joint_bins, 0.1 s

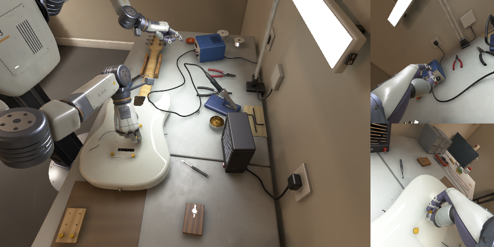R joints 84 12 -105 101 61 -107 149, 490 -49 82, 1 1 -100, 53 -85 0, 3, tips 14 37 124, 23 54 125, 6 54 126, -10 43 56, -22 42 51. L joints 44 98 -76 135 5 -64 106, 429 464 138, 32 20 -93, -79 -48 -37, 0, tips 33 -78 94, 29 -110 121, 5 -40 64, -10 -37 59, -22 -37 54. Torso joints 640. Base. Camera 791 -405 716, -19 58 -79, 95 31 0

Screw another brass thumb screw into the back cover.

128 128 128 127 131 128 132 0 128 128 128 128 128 128 128 128 128 128 128 128 128 128 128 128 128 128 128 128 128 128 0 128 128 128 128 128 128 128 128 128 128 128 128 128 128 128 128 128 128 128
